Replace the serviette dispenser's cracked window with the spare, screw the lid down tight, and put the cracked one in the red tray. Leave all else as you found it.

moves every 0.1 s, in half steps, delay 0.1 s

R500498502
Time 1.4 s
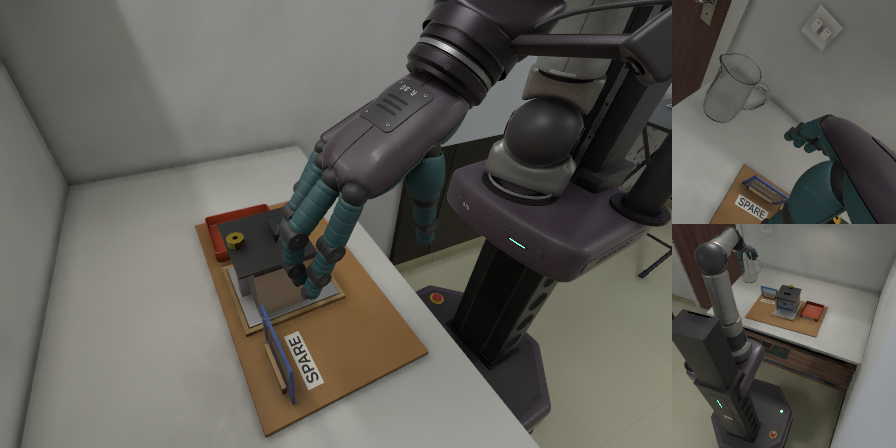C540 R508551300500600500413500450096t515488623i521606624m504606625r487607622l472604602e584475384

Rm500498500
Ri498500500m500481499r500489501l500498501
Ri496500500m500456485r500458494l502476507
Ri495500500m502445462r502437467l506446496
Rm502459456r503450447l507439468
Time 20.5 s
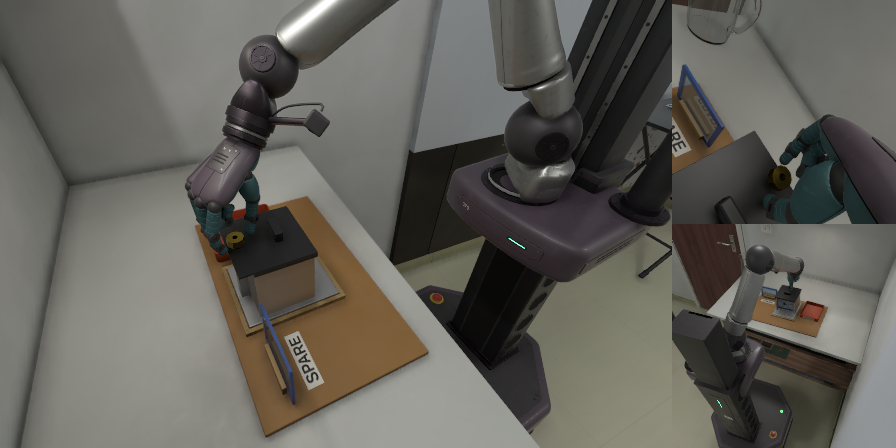C540 R465586345501600500436501423021t515521624i515573625m506543574r490540566l478539559e547486396

R502498500500586502500
R502496500500580502500e551488401
R502496498502576502500e545496399
R500496498502576502500
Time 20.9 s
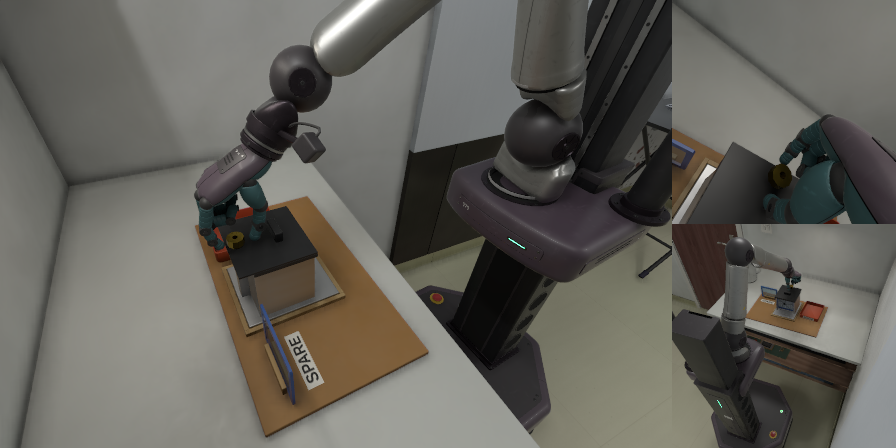C540 R466586345501600500406501465021t515521624i515573625m506543574r490540566l478539559e557482380

R500496498502580502500e542516385
R500496500502582502500
R500496502502592500500
R498496502504608500500
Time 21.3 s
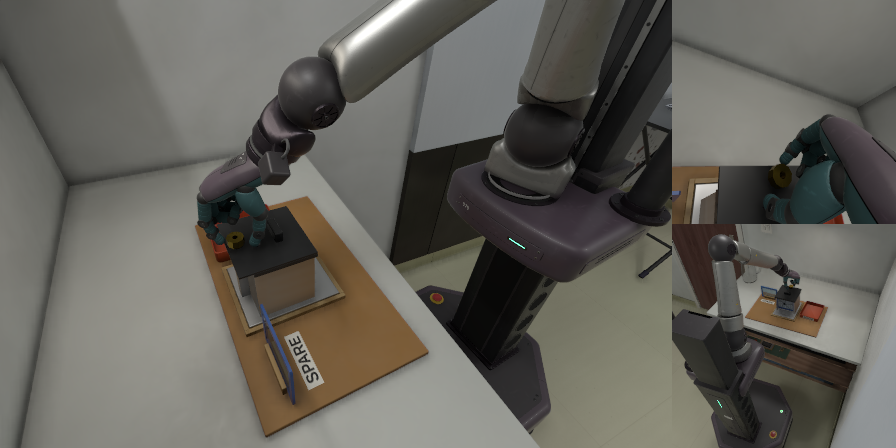C540 R466586345501600499401501511021t515521624i515573625m506543574r490540566l478539559e564484362

R500496500504624500500
R500494498504632502500
R502496498504634502500
R502498500502636500500
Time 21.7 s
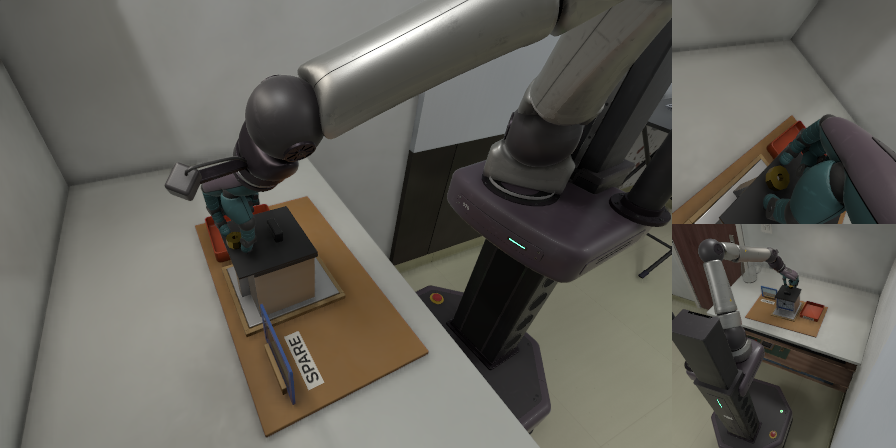C540 R465586345500600499433501574021t515521624i515573625m506543574r490540566l478539559e566495340

R502500500502636498500
R502500500500636498500
R504500500500626498500t500504500i500495500
R504500500500610496500
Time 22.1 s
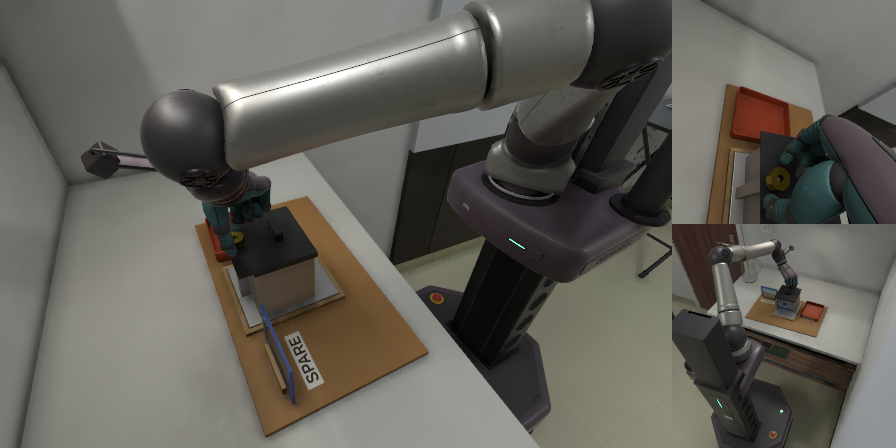C540 R465586344499600499507501600021t515521624i515572625m506543574r490540566l478539559e554511329

R504500500500580496500t500504500i500495500
R504500500500542496500t500504500i500495500
R504500500500502498500i500495500
R502498500500462498500t500503500i500495500
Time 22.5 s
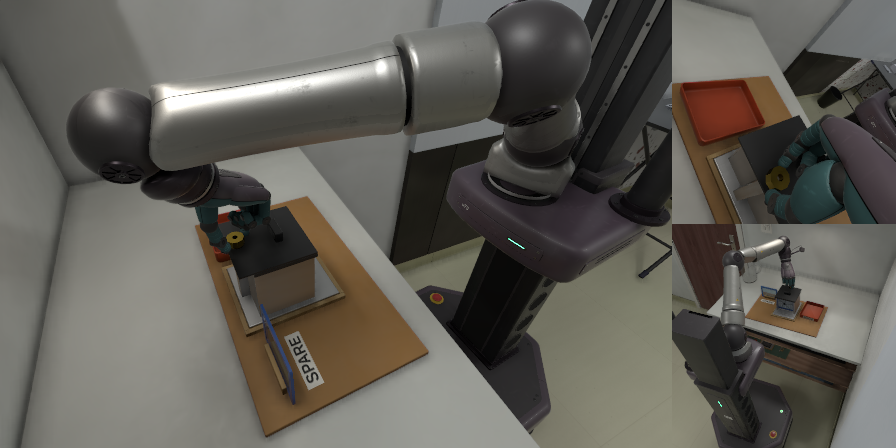C540 R465586344500600500548500588013t515527624i515566625m506543574r490540566l478539559e541521331

R502498502500428500500t499503500i500495500
R502498502500400500500t500504500i500499500
R502498502500380500500t500501500i501496499
R502498502500368500500t500506498i501491497m500500499r500500499l500501499
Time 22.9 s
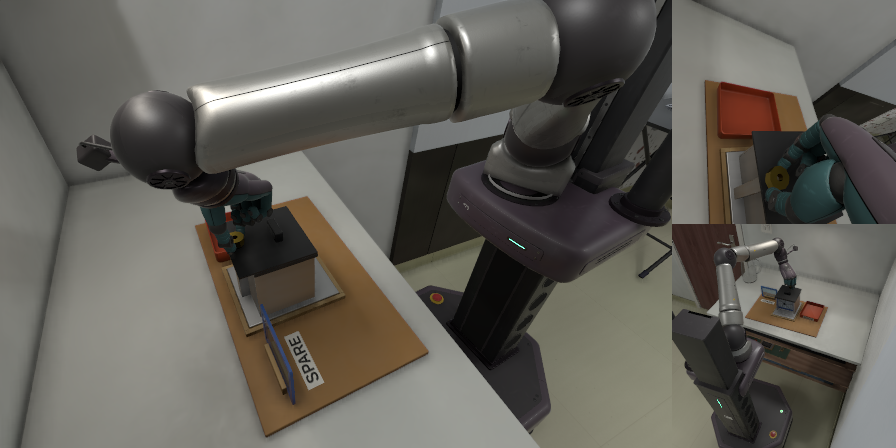C540 R465586344500600500508500600010t516529625i515565626m506543574r490540566l478539559e549515329

R502500502500364500500t500511497i502485496m500500497r500500497l501501498
R502500500500364500500t500514496i502484495l501501497
R502498500502364500500t501514496m500500497r500500497
R502500498500364502500m500500497r500500497l500500498
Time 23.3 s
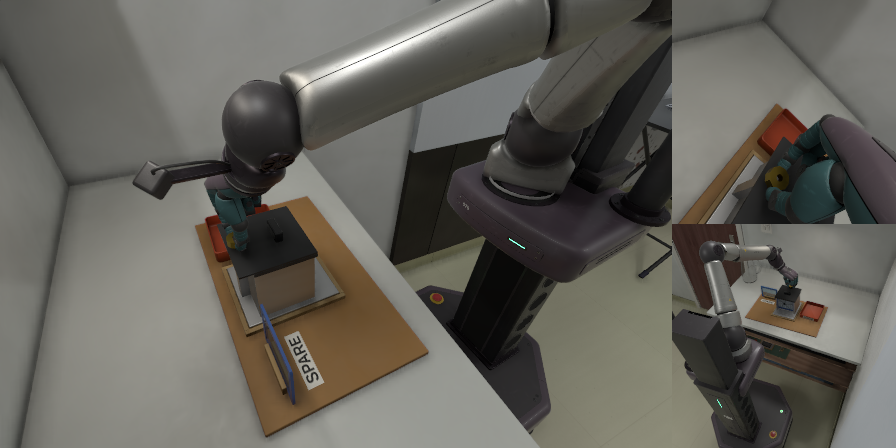C540 R465586345501600500434501575009t516529624i515563626m506544572r490540563l479540557e564499335

R504500498500372502500m500500497r500500497l500500498
R504500498498388502500m500500497r500500497l500500498
R504498498500402502500
R504498500500412502500t500512497m500500497r500501497l500501498e464470620
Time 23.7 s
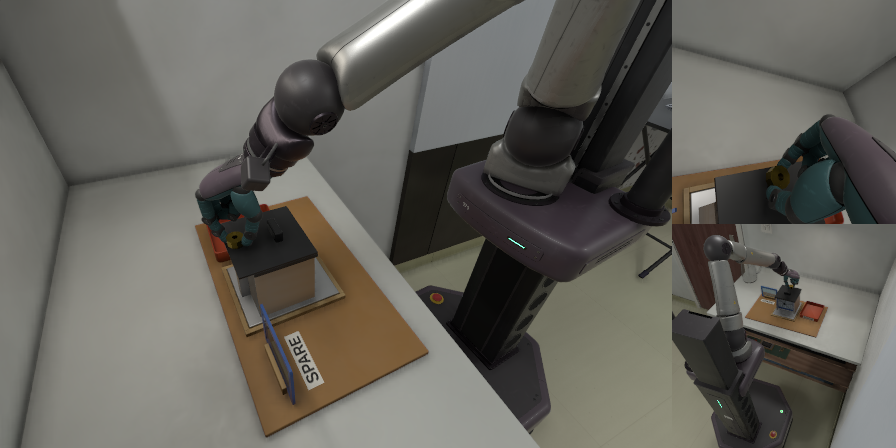C540 R465586345501600500401501513008t516530624i515564626m506544568r490540560l479540554e566486355

R504498500500418502500e460482611
R504498500498422500500t501512497m500500497l500501498e459492605
R504498500498424500500m500500497r499501498e457500599
R502500500498420500500
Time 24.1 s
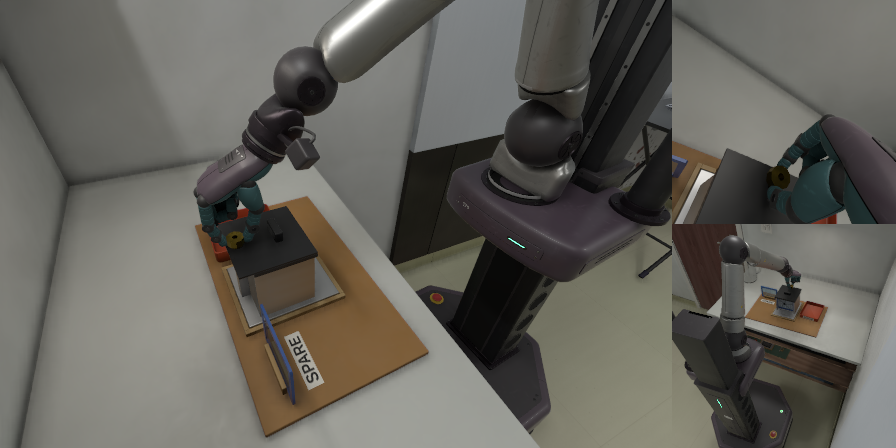C540 R465586345500600501406501465008t515531624i515564626m506544565r490541558l478541552e559482375

R502500500498412500500
R502498500498406500500m500501499r500502499l500501499
R504498500498394498500e428540583
R504498500496380498500
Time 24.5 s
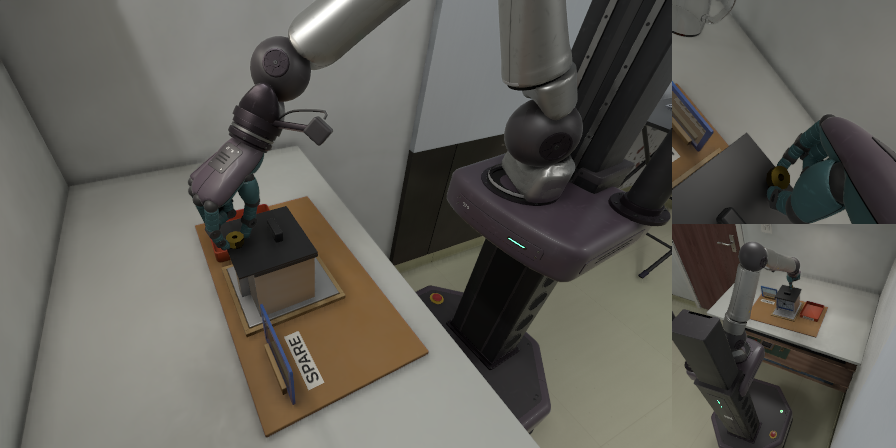C540 R465586345499600502436501423009t515530624i515564626m506544563r490542556l478542551e551484391

R504498500496370498500
R504498500496366498500
R502498502498366500500t504513496
R504498502500366500500
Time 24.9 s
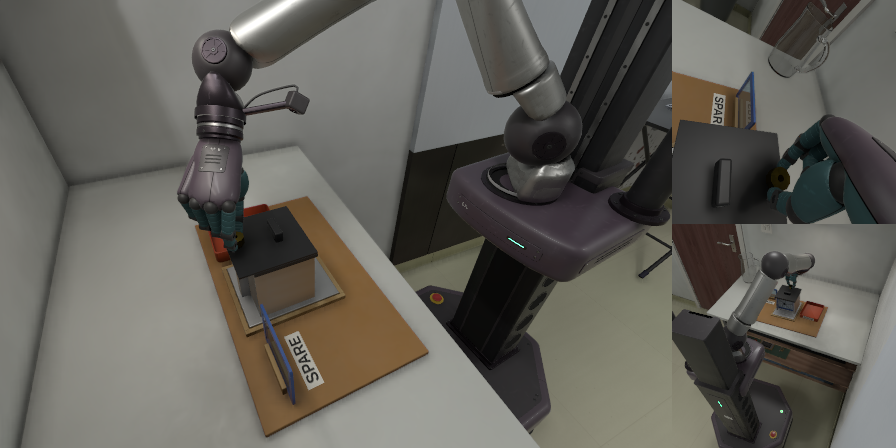C540 R465586344500600500507500400009t514529624i515563625m506545562r490543556l478542551e536494402

R504498502500366500500
R504498502500366498500t501512497i502488496
R504498502500380498500t500505499i501495499
R504498502502400498500t500499500i500501500
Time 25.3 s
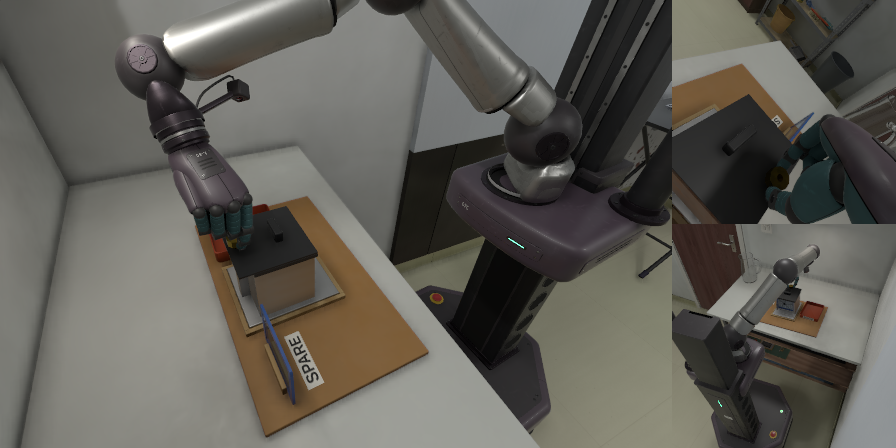C540 R465586344499600499576500435010t516529624i515563625m506545562r490543556l478542551e520510398

R504498502502434498500t500497500i500503500
Rt500495500i500504500
Rt500492500i500509500m500499504r500499504l500498503
R502498502500498500500t500495500i500507500m500499506l500499503
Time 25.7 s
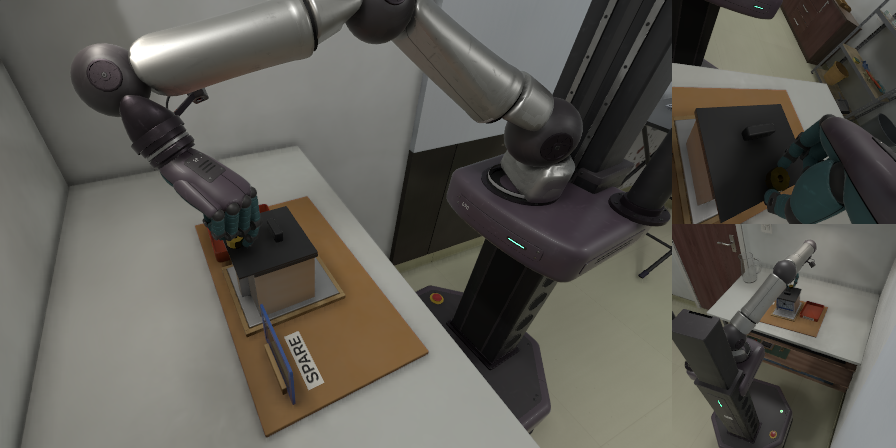C540 R465586344500600500595500468016t516525624i515567626m506545562r490543556l478542551e514518390

Ri500504500m500500507r500498507l501498506
Rt499500500m500500506l501500504
R502498500500510500500m500500506r500501503l500500503
R502500500500534500500m500500502r500500502l500500502
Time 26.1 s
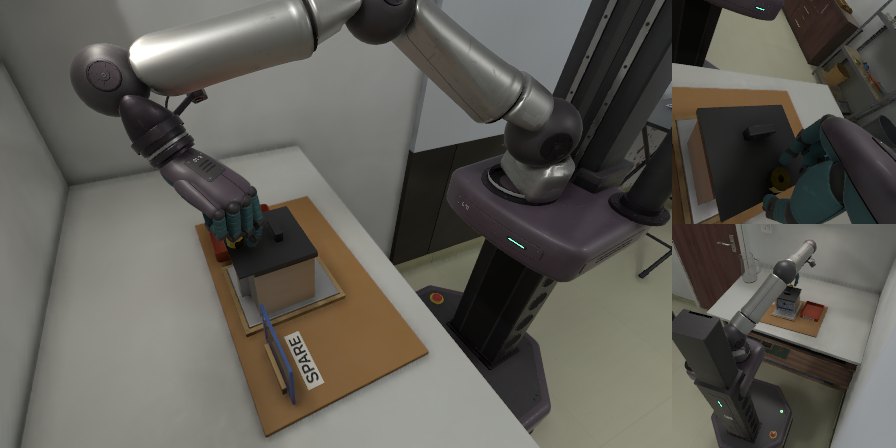C540 R465586345500600500595500468022t515521624i515573626m506544571r490541563l478540557e514518390

R502500500500566500500m500500502r500500502
R502498502500598500500r500499503e543440551
R502498502500620500500m500500502r500499501l500500501
R502498502500632500500r500499501
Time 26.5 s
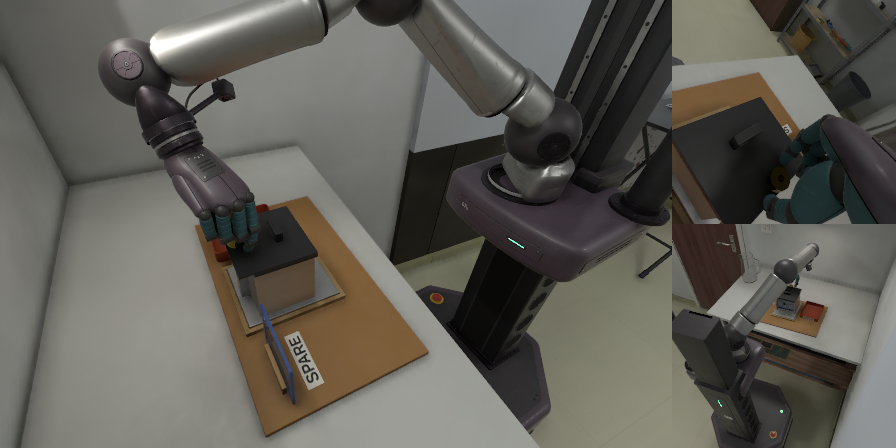C540 R465586344500600500574500433022t515521624i515573626m506544573r490541566l478540558e518513395

R502498502498636500500
R502498500498636502500l501499501
R502498502500636502500
R502498502500636502500
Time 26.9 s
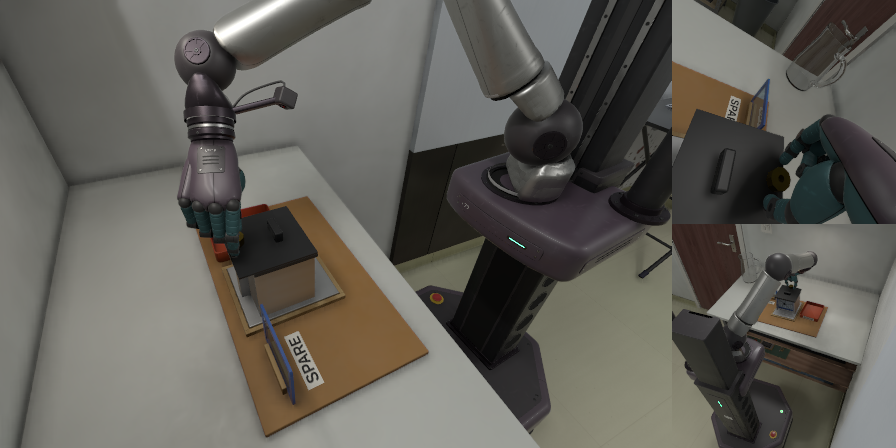C540 R465586344500600500504500400022t515521624i515573626m506544574r490540566l479539559e532498402

R502498502500632502500
R502500502500620502500
R502500500500606502500
R502498500500596502500
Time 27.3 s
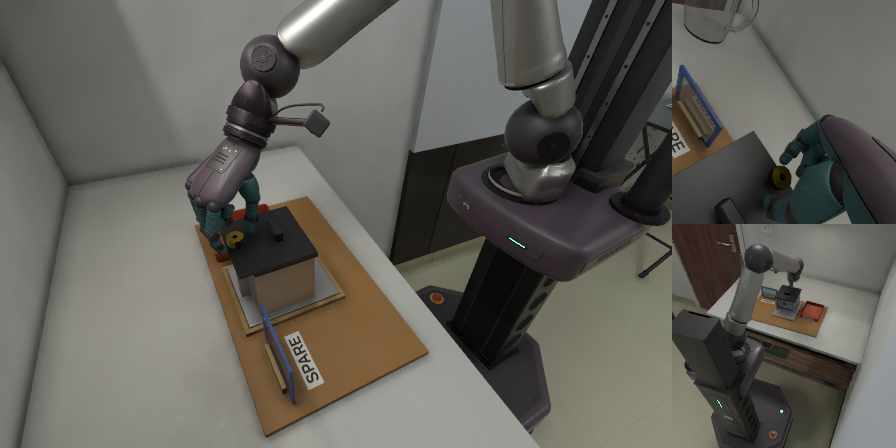C540 R465586345501600501435501424022t515521624i515573626m506544574r490540566l479539560e547486395

R502496500500586502500e559482402
R502494500500582502500e553490399
R502496500500578502500e547500395
R500496498502578502500e546508391
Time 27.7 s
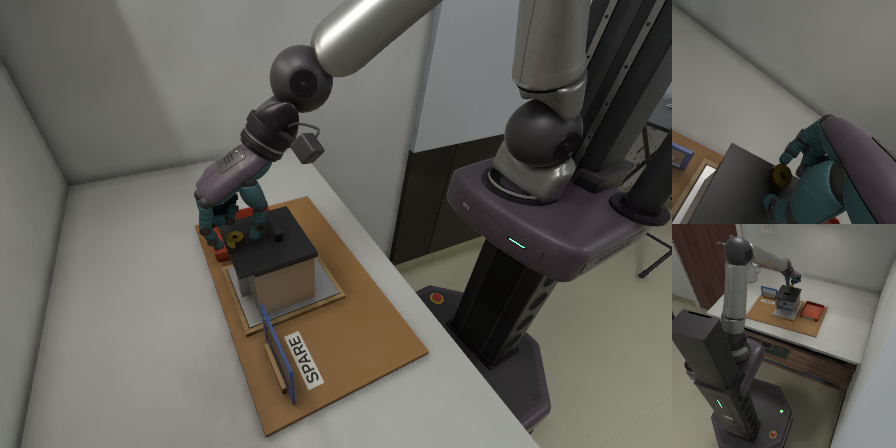C540 R466586345501600500406501467022t515521624i515573626m506544574r490540566l479539560e557482379

R500496500502580502500
R500496500502582502500
R500496500502594502500
R500496500502610502500
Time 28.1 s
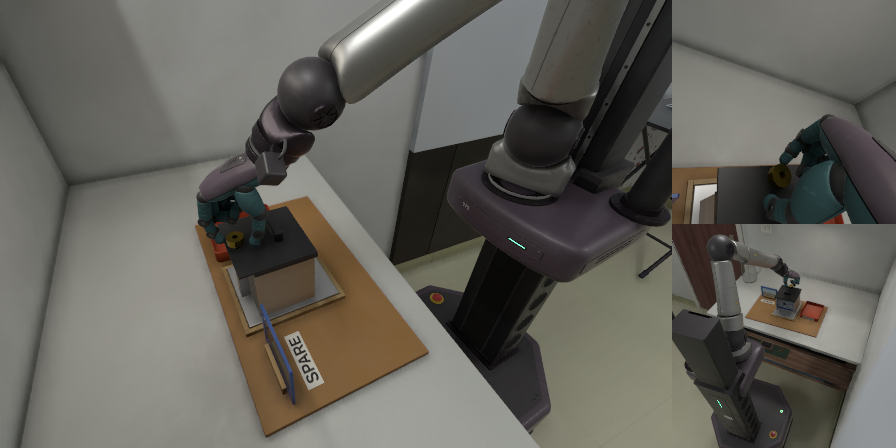C540 R466586345501600499401501514022t515521624i515573626m506544574r490540566l479539560e564484361

R498494500504626502500
R500494500504634500500
R502496498502636500500
R502498500502636500500
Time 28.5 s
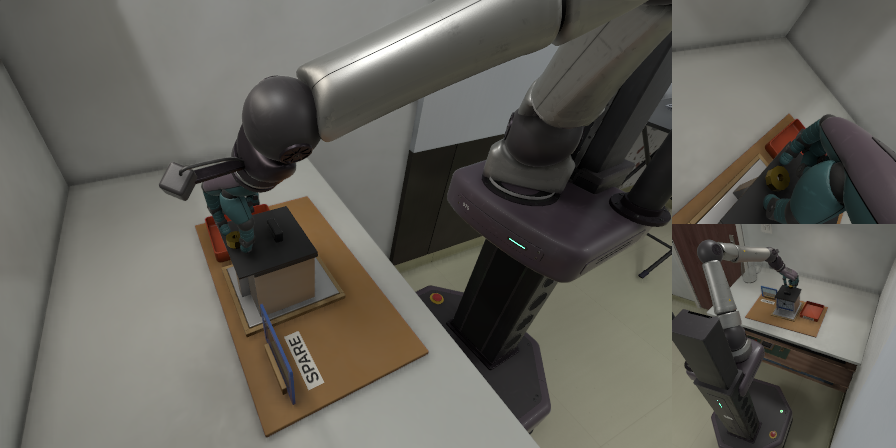C540 R465586345500600499436501577022t515521624i515573626m506544574r490540566l479539560e567497338

R502500500502636500500
R502500500502636498500t500501500i500498500
R504502500500624498500t500505500i500494500
R504500502500606496500i500494500
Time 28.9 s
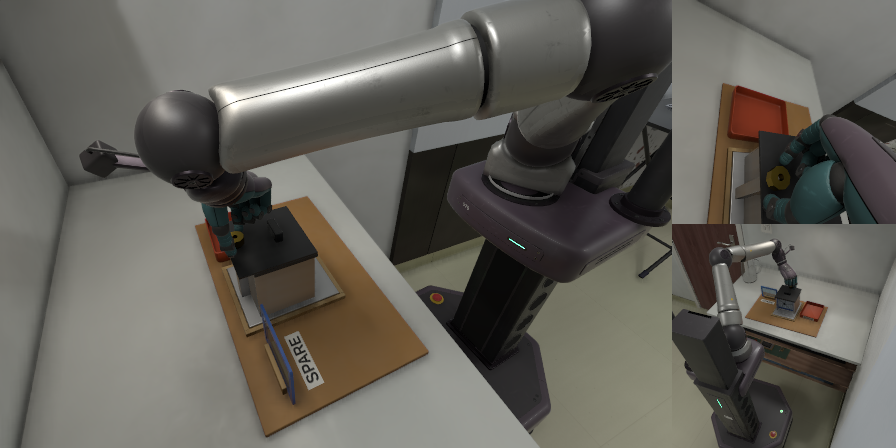C540 R465586344499600500511500599021t515522624i515572626m506544574r490540566l479539560e554513328

R504500502500572496500t500505500i500494500
R502500502498534498500t500504500i500494500
R502500500498492498500t500504500i500494500
R502498502498456500500t500504500
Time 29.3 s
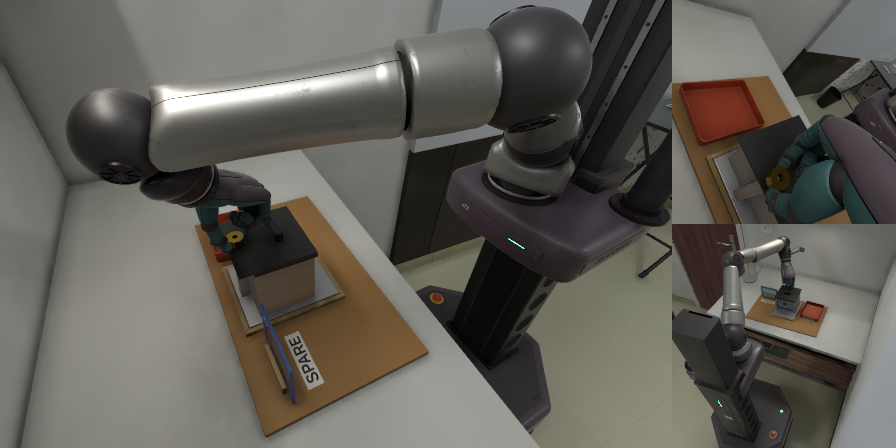C540 R465586344500600500548500588011t515528624i515565626m506544574r490540566l479539560e541522330

R502498500500422500500t500502499i500495498
R502498500500394500500t500507498i502490497m500500498r500501498l500500499
R502498500500376500500t501512496i503485495m500500497r500500497l500500497
R502498500500368500500t501514496i503484495r500500497l501500497
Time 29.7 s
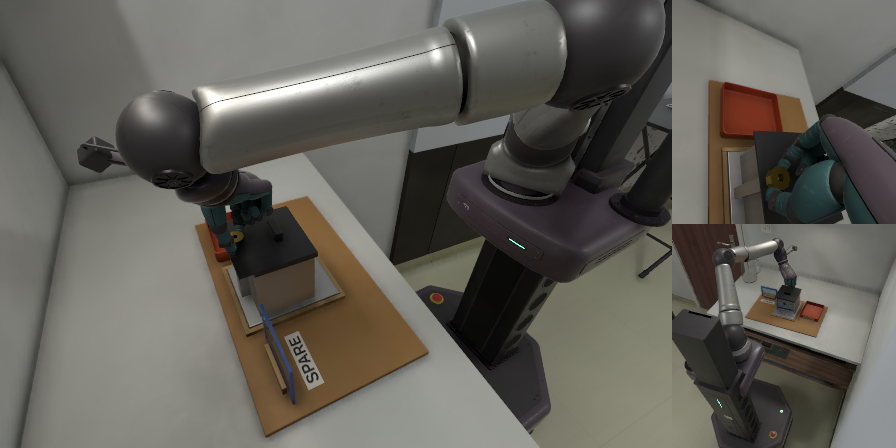C540 R465586345500600500504500600010t515529624i515563626m507544574r490540565l479539559e551515328

R502498500502364500500i502484495m500500497r500500497
R502498500502364502500m500500497r500500497l501501497
R502498500500364502500m500500497r500500497
R502500500500364500500m500500497r500500497l500500498
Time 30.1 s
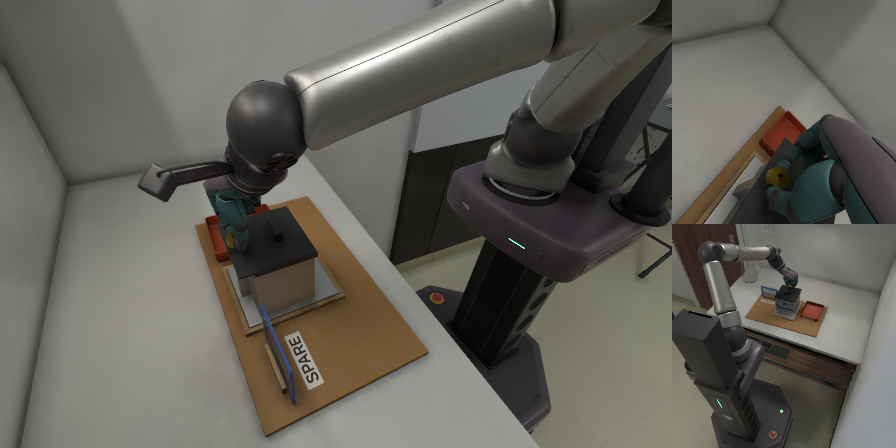C540 R465586345501600500431500573009t516530624i515563626m507544570r490540561l479540555e565500334

R502500500500374500500t500513497m500500497r500500497l500500498
R504498498500390502500
R504498498498404502500m500500497r500501498l500501498
R504498500498414502500e461470624
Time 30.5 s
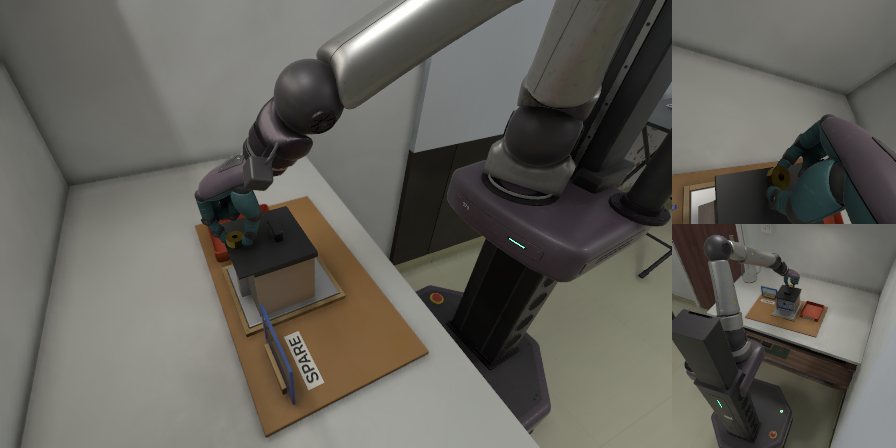C540 R465586345501600501400501510009t515530624i515564626m507544567r490540558l479540553e565486356

R504498500498418502500m500500497e460482615
R504498500500420502500m500501498r499501499l500501499e458492607
R504498502500420500500e455500601
R504498500498416500500
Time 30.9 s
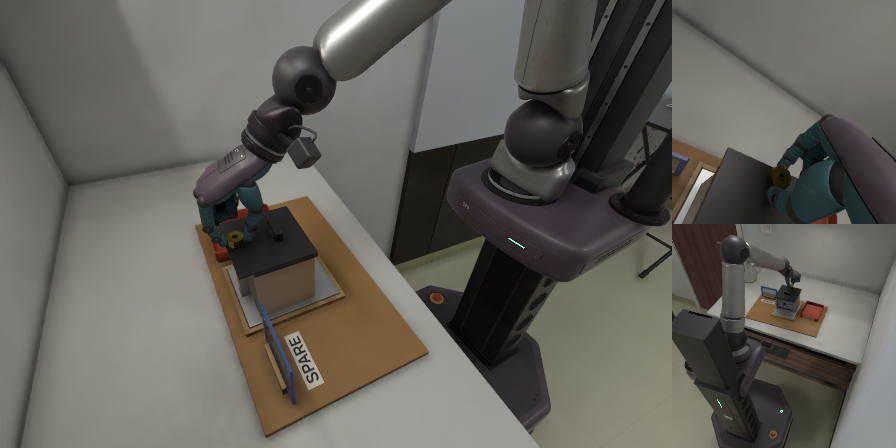C540 R465586344500600501407501462009t514530624i515564626m507545563r490541557l478541551e559482375

R504498500498410500500t502511497r500501499
R502498500496402500500
R502498500496390500500e426544579
R502498500496376498500
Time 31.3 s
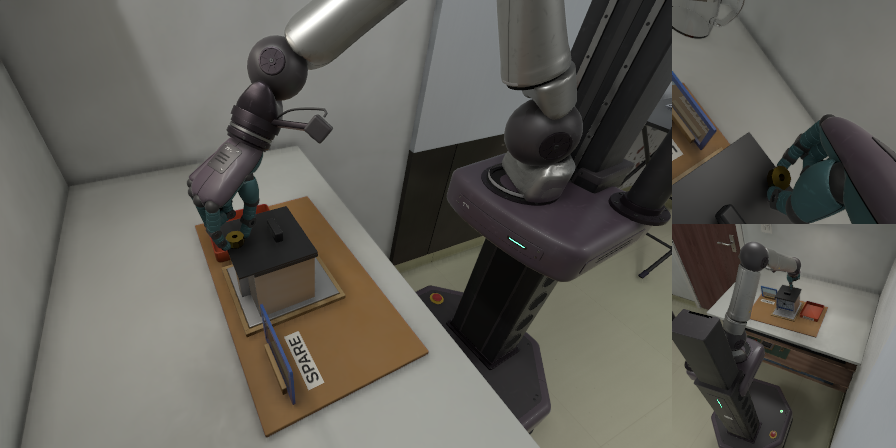C540 R465586344500600502440501420009t514530624i515564626m507545563r490542556l478541551e550484392

R504498500498368498500
R504498502498366498500
R504498502498366500500t502514496r500501500
R504498502498366500500
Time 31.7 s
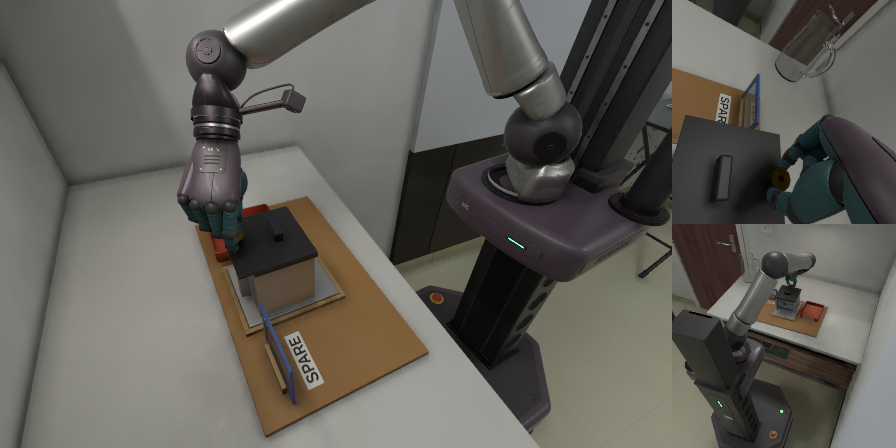C540 R465586344499600500513501401010t514529624i515563626m507545563r490542556l478541551e535495401

R504498502500366500500
R502498502500370498500t501510498i502489497
R502498502502386498500t500503499i500497499
R502498502502410498500t500499500i500501500
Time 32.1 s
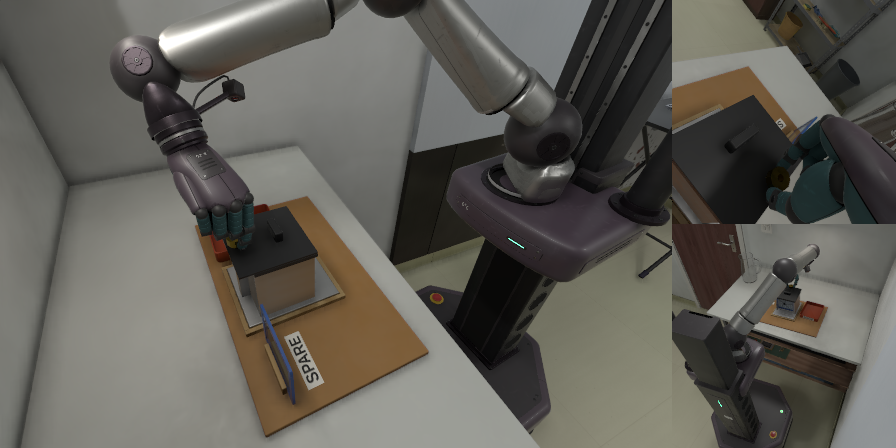C540 R465586344499600499580500439010t515529624i515563626m507545563r490543556l478541551e520510396

R504498502502444498500t500496500i500503500
Rt500494500i500506500m500500501r500499500
Rt499491500i500509499m500501503r500500503l501498503
Rt500496500i500506500m500498507r500500504l500498505
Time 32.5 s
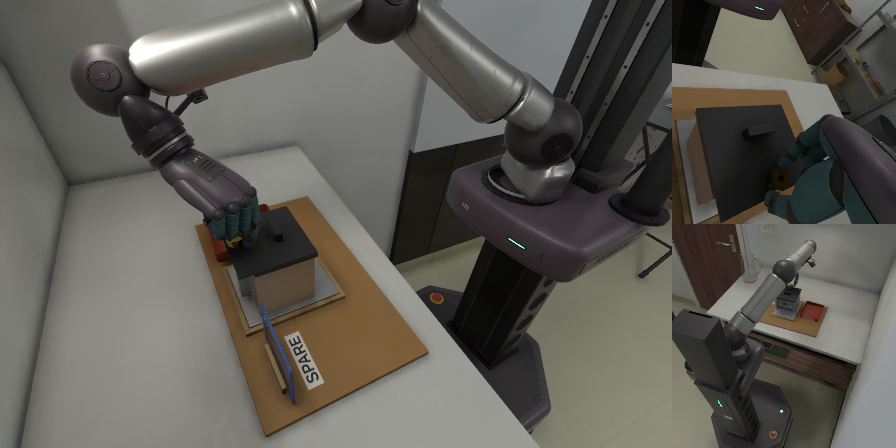C540 R465586345500600500595500468017t515524624i515568626m507545564r490542556l478541551e515517389

Ri500503500m500498508r500499504l500499504
Rm499499507r500497504l500500502
R502498500500516500500r500498504l500500502
R502498500500544502500i500499500m500500502r500499505
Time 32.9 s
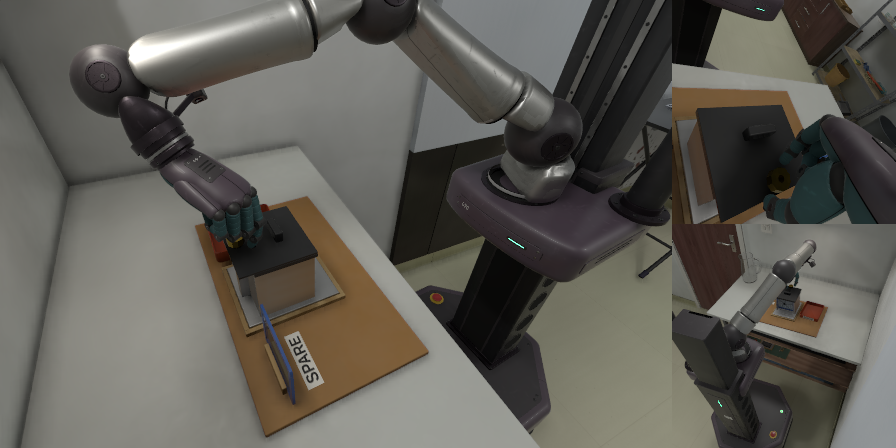C540 R465586344500600500595500468022t515521624i515573626m506544572r490540562l478540556e515517389

R502498502500578502500
R502498502500606502500m500500501l501500502
R502498502498624500500
R502498502498632500500
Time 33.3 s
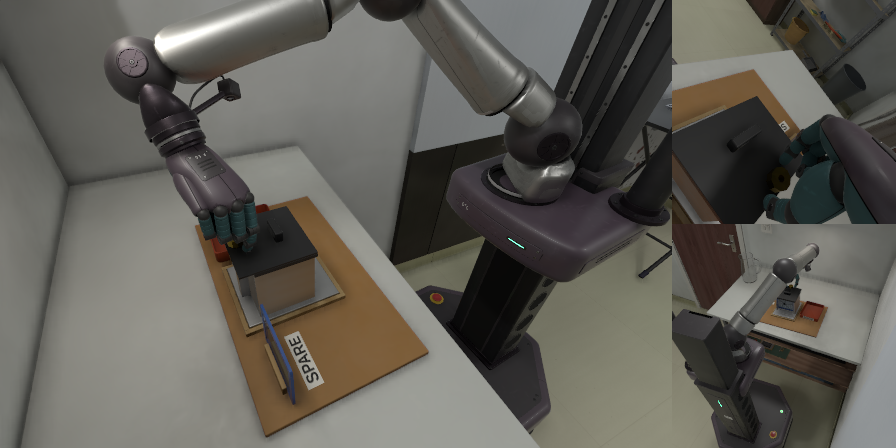C540 R465586344499600501570501429021t515521624i515572626m506543574r490540566l479539558e519511395

R502498502498636500500l500500501
R502498500498636500500e598410503
R502498502500638502500
R502500502500638502500
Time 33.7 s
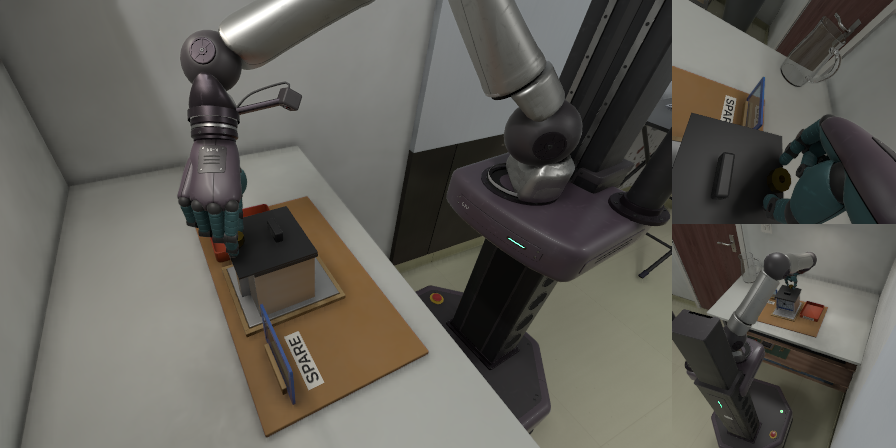C540 R465586344500600500498500400021t515521624i515572626m506543574r490540566l479539559e533496401

R502498504500628502500
R502498502500614502500
R502498502500602502500
R502498500500592502500
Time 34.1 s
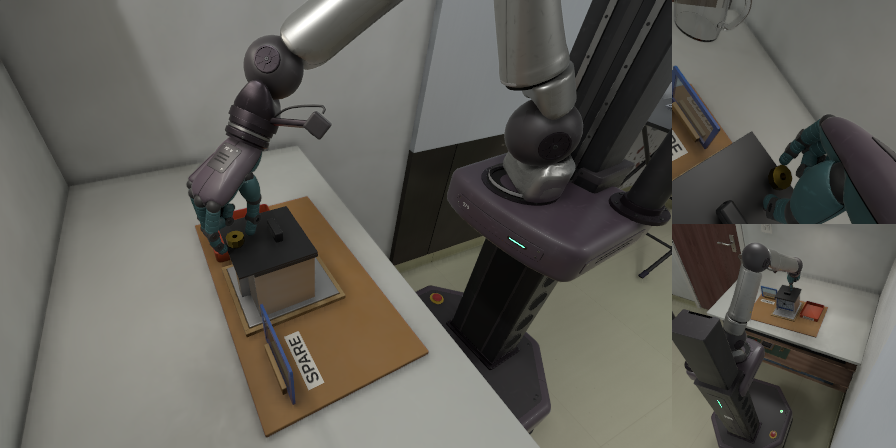C540 R466586345501600501431501427021t515521624i515572626m506543574r490540566l479539559e549485393

R502498500500584502500
R500496500500580502500e551494395
R500496500500578502500e548504393
R500496500502580502500e544512391
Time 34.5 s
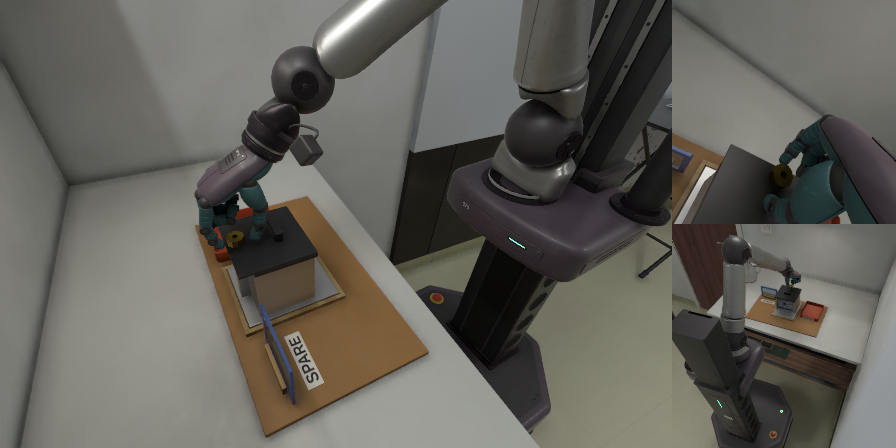C540 R466586345501600500405501470021t515521624i515572626m506543574r490540566l479539559e558482377

R500496500502582502500
R500496500502588502500
R498496500502602502500
R500496500504618500500e520574359
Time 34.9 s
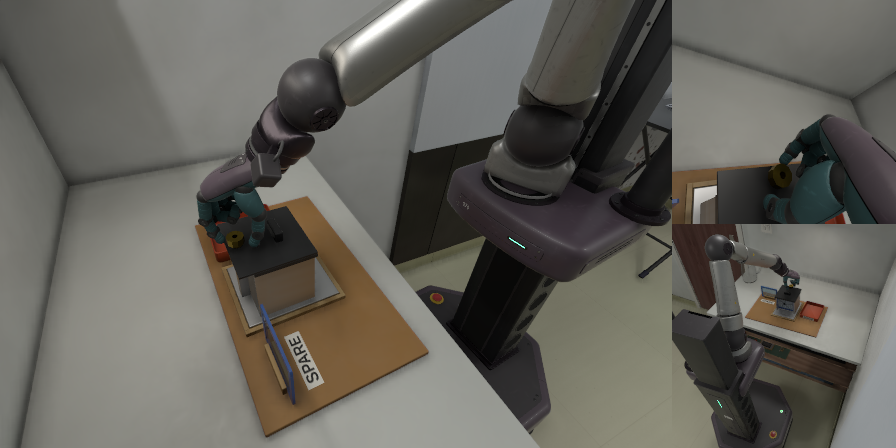C540 R466586345501600499402501519021t515521624i515572626m506543574r490540566l479539559e565485358

R500494500504630500500
R500494500504636500500
R502496500502636500500
R502500500502636500500
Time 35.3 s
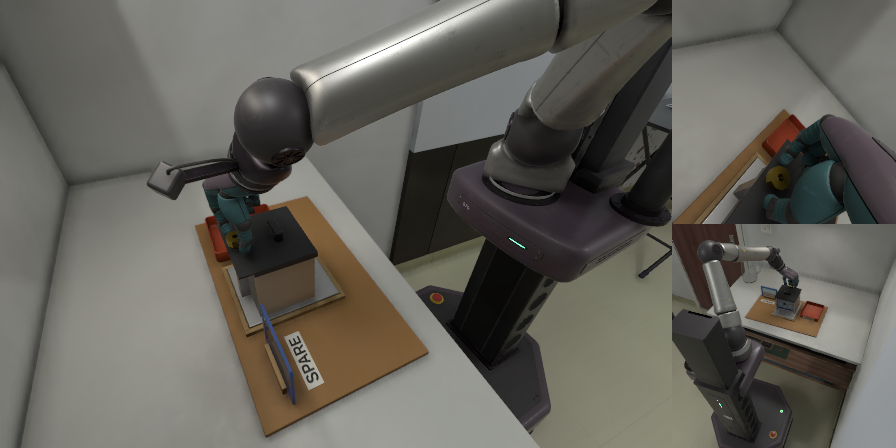C540 R465586345500600499442501582021t515521624i515572626m506543574r490540566l479539559e566498336

R504502502502636498500
R502502500500632498500t500505500i500494500
R504502500500618496500
R504500502500596496500t500505500i500494500
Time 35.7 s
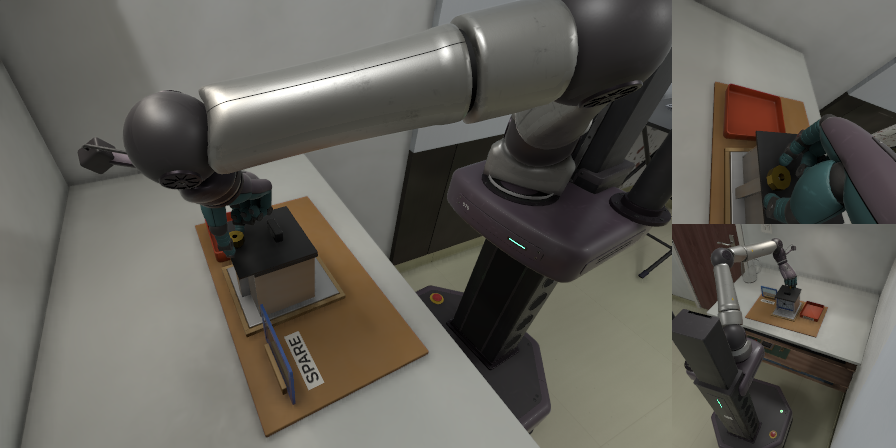C540 R465586344499600500518501598018t515524624i515569626m506543574r490540566l479539559e552515328

R504500502500558496500t500504500i500494500
R502498502500518498500t500504500i500494500
R502498502500476498500t500504500
R502500500498442500500t500501500i500496499
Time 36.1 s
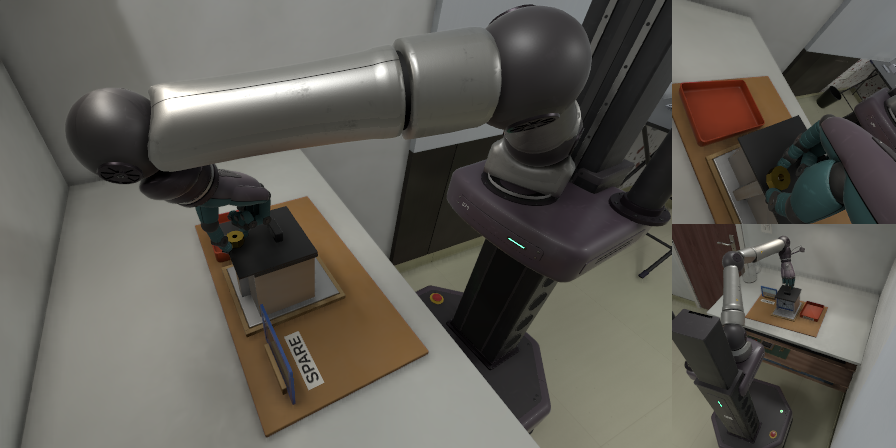C540 R465586345500600500547500588011t515528625i515564626m506544574r490540566l479539559e541522330

R502500502498410500500t500506498i501491497m500500499r500500499l500500499
R502498502500386500500t500511496i502486495m500500497r500500497l500500497
R502498500500372500500t501514496i503483495l501500497
R502498500502366500500m500500497r500500497
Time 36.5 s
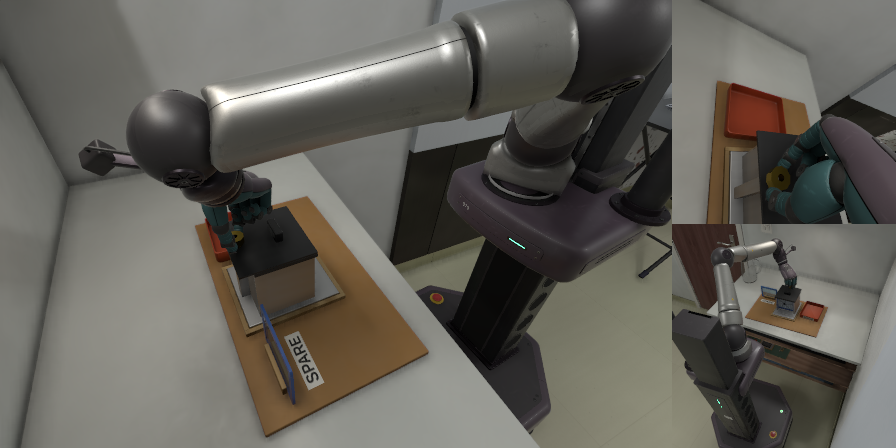C540 R465586345500600499496501600009t515529624i515563626m506544572r490540564l478539557e552514328

R502498500500364500500m500500497r500500497l501501498
R502498500500364502500m500500497r500500497l500500498
R502498498500364502500t500513496m500500497r500500497l500500498
R504500498500366502500m500500497r500500497l500500498
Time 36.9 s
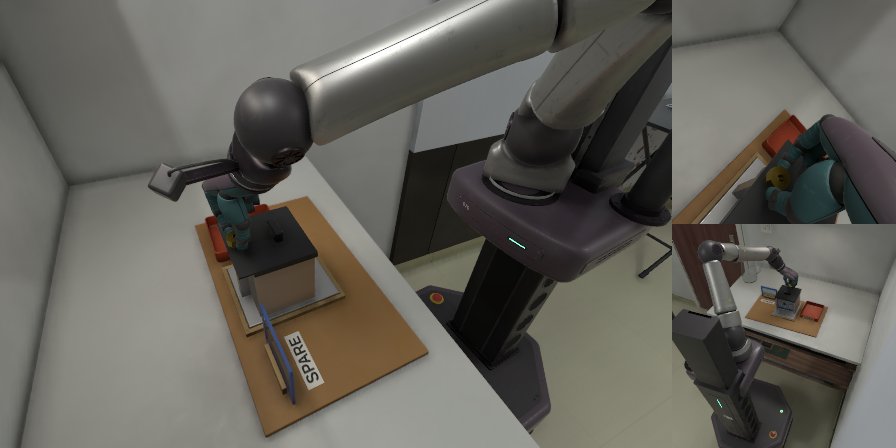C540 R465586345501600500426501567009t516529624i516563626m506544569r490540561l479540555e566498336

R504500498500380502500
R504498500500396502500m500500497r500501498l500501498
R504498500500408502500e465462626
R504498500500416500500e462476620
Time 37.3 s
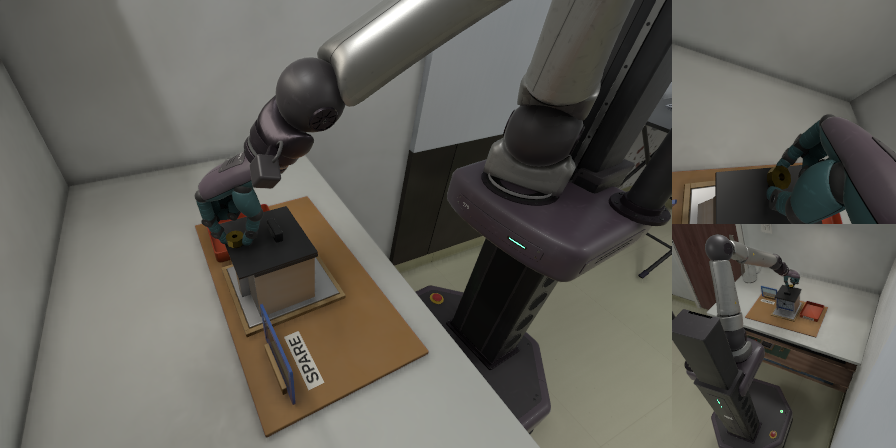C540 R465586345501600501400501505009t515530624i516563626m506544565r491540558l479541552e565485358

R504498500498420500500t501512497m500501498r499501499l500501499e458486613
R504498500498422500500e456496607
R504498500498418500500e453504601
R504498500498412500500r500501499
